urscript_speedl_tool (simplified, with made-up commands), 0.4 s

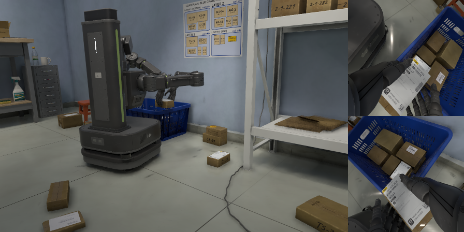R -83 308 2002, -78 53 -34, 22 74 64, 22, tips 58 74 72, 26 105 95, 5 112 100, -17 105 95, -38 89 83. L -87 308 2000, 44 53 72, 67 -73 13, 23, tips 58 -74 73, 26 -105 94, 5 -112 100, -17 -106 95, -37 -89 82. Base. Camera 673, -1 22 97, 100 3 0

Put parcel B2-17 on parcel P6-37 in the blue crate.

right: speedl(in_tool([0.031, 0.021, -0.004, -0.14, 0.14, 0.10]), a=5)
right: rq_move(200)
right: set_thumb([0.000, 0.000, 0.000])
right: set_index([0.000, 0.000, 0.000])
right: set_middle([0.000, 0.000, 0.000])
right: set_ring([0.000, 0.000, 0.000])
right: set_little([0.000, 0.000, 0.000])
left: speedl(in_tool([0.028, -0.018, 0.004, -0.02, -0.17, 0.13]), a=5)
left: rq_move(201)
left: set_thumb([0.000, 0.000, 0.000])
left: set_index([0.000, 0.000, 0.000])
left: set_middle([0.000, 0.003, 0.000])
left: set_ring([0.000, 0.000, 0.000])
left: set_little([0.000, 0.000, 0.000])
set_base([0.000, 0.000, 0.000])
